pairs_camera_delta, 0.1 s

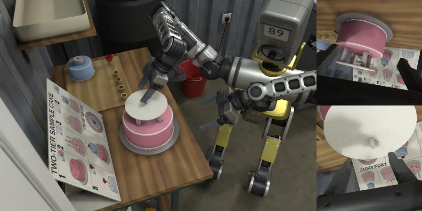R -56 -49 946, -52 66 55, 16 71 -69, 68. L 165 32 941, -74 37 57, -13 75 -65, 110. Base. Camera 862, -4 -69 -72

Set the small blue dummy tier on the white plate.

R: position x=-28 y=-28 z=+25 rotation rx=-0.2 ry=-0.1 rz=+0.8 | L: position x=+0 y=+0 z=+0 rotation rx=+0.1 ry=+0.0 rz=+0.0 | base forward=+0 left=+0 turn_left=+0.0
